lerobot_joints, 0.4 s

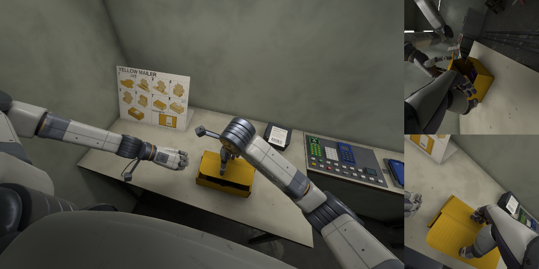R joints 42 10 -61 111 28 -112 69, 413 29 1031, -34 0 -94, 94 1 -34, 77, tips 15 0 124, 21 92 125, 4 92 125, -13 93 122, -27 94 108. L joints 92 70 -143 119 19 10 -2, 387 204 967, 48 -23 -85, 16 97 -17, 10, tips 15 -35 124, 21 -59 126, 4 -59 125, -12 -60 122, -28 -62 110. Torso joints 860. Head 18 52. Camera 122 23 1565, 58 19 -79, 31 -95 0
{"right_j1.pos": 41.6, "right_j2.pos": 9.8, "right_j3.pos": -61.0, "right_j4.pos": 111.2, "right_j5.pos": 28.3, "right_j6.pos": -112.4, "right_j7.pos": 69.1, "right_grip.pos": 80, "right_thumb_x.pos": 15.3, "right_thumb_y.pos": 0.2, "right_thumb_z.pos": 124.3, "right_index_x.pos": 21.1, "right_index_y.pos": 91.7, "right_index_z.pos": 125.2, "right_middle_x.pos": 3.9, "right_middle_y.pos": 92.1, "right_middle_z.pos": 125.1, "right_ring_x.pos": -12.5, "right_ring_y.pos": 92.5, "right_ring_z.pos": 121.8, "right_little_x.pos": -27.4, "right_little_y.pos": 93.5, "right_little_z.pos": 107.6, "left_j1.pos": 91.9, "left_j2.pos": 69.8, "left_j3.pos": -142.9, "left_j4.pos": 119.1, "left_j5.pos": 18.7, "left_j6.pos": 10.4, "left_j7.pos": -2.5, "left_grip.pos": 10, "left_thumb_x.pos": 15.0, "left_thumb_y.pos": -34.7, "left_thumb_z.pos": 124.1, "left_index_x.pos": 21.2, "left_index_y.pos": -59.3, "left_index_z.pos": 125.6, "left_middle_x.pos": 4.1, "left_middle_y.pos": -59.3, "left_middle_z.pos": 124.9, "left_ring_x.pos": -12.4, "left_ring_y.pos": -59.9, "left_ring_z.pos": 121.7, "left_little_x.pos": -27.6, "left_little_y.pos": -62.3, "left_little_z.pos": 109.5, "t1.pos": 860.5, "pan.pos": 18.1, "tilt.pos": 52.1}

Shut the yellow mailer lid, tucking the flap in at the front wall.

{"right_j1.pos": 41.8, "right_j2.pos": 9.9, "right_j3.pos": -60.8, "right_j4.pos": 111.1, "right_j5.pos": 28.5, "right_j6.pos": -112.5, "right_j7.pos": 68.9, "right_grip.pos": 82, "right_thumb_x.pos": 15.5, "right_thumb_y.pos": -1.1, "right_thumb_z.pos": 124.2, "right_index_x.pos": 21.1, "right_index_y.pos": 91.9, "right_index_z.pos": 125.1, "right_middle_x.pos": 4.0, "right_middle_y.pos": 92.6, "right_middle_z.pos": 124.5, "right_ring_x.pos": -12.4, "right_ring_y.pos": 93.0, "right_ring_z.pos": 122.1, "right_little_x.pos": -27.5, "right_little_y.pos": 94.3, "right_little_z.pos": 107.6, "left_j1.pos": 100.3, "left_j2.pos": 60.5, "left_j3.pos": -146.7, "left_j4.pos": 106.6, "left_j5.pos": -1.9, "left_j6.pos": 26.6, "left_j7.pos": 36.8, "left_grip.pos": 10, "left_thumb_x.pos": 15.1, "left_thumb_y.pos": -34.5, "left_thumb_z.pos": 124.2, "left_index_x.pos": 20.7, "left_index_y.pos": -58.8, "left_index_z.pos": 125.3, "left_middle_x.pos": 4.1, "left_middle_y.pos": -59.5, "left_middle_z.pos": 124.9, "left_ring_x.pos": -12.4, "left_ring_y.pos": -59.8, "left_ring_z.pos": 121.7, "left_little_x.pos": -27.6, "left_little_y.pos": -61.9, "left_little_z.pos": 109.5, "t1.pos": 858.2, "pan.pos": 18.1, "tilt.pos": 52.0}
